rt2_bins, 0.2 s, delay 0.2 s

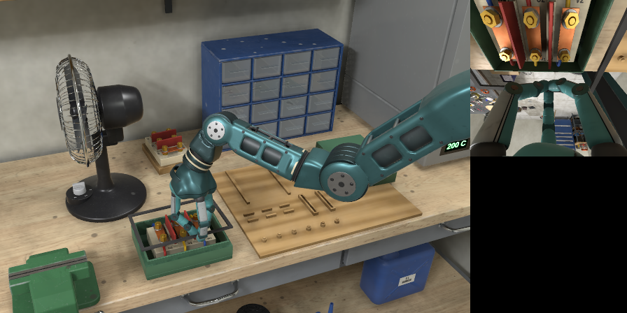R 566 157 94, -22 15 -96, -87 -47 12, 2, tips 0 -7 148, 5 3 149, -13 7 152. Base. Camera 12 836 833, 48 -70 -53, -82 -57 2

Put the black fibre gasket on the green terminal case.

0 128 128 127 128 128 128 222 128 128 128 128 128 128 128 128 128 128 128 128
